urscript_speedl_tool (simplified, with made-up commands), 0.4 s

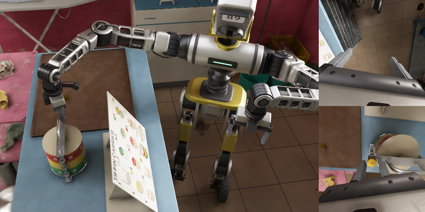R -365 979 876, 1 100 0, 45 -1 -89, 33. L 338 924 732, 0 100 0, 97 0 -26, 110. Base. Camera 1189, 2 73 69, 100 -3 0

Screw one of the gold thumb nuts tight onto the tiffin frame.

right: speedl(in_tool([0.000, 0.000, 0.000, 0.00, 0.00, 0.25]), a=5)
right: rq_move(255)
left: speedl(in_tool([0.000, 0.000, 0.000, 0.00, 0.00, 0.00]), a=5)
left: rq_move(0)
set_base([0.000, 0.000, 0.000])
